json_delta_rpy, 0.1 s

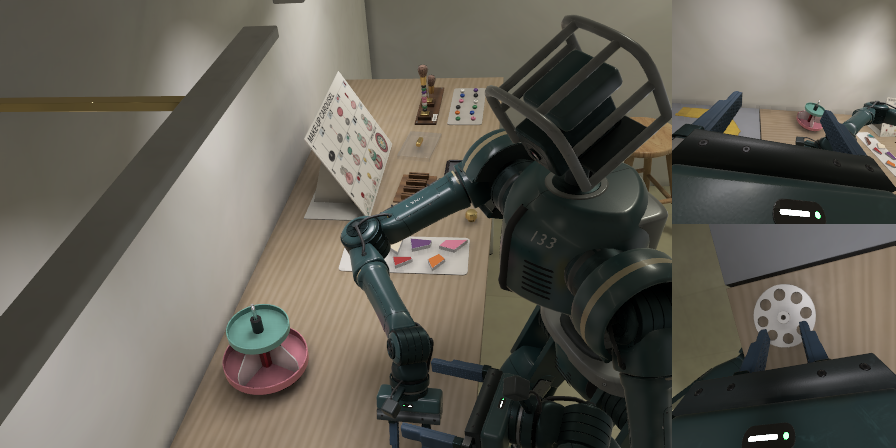R 399 121 81, 17 33 -93, 88 -47 0, 42. L 410 262 394, 75 -66 -7, -66 -75 0, 110. Base. Camera 619 872 1171, -16 -79 -59, -95 28 -12

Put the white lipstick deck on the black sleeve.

{"right": {"position": {"x": 2.6, "y": 4.9, "z": -14.1}, "rotation": {"roll": 0.5, "pitch": 0.2, "yaw": 0.0}}}
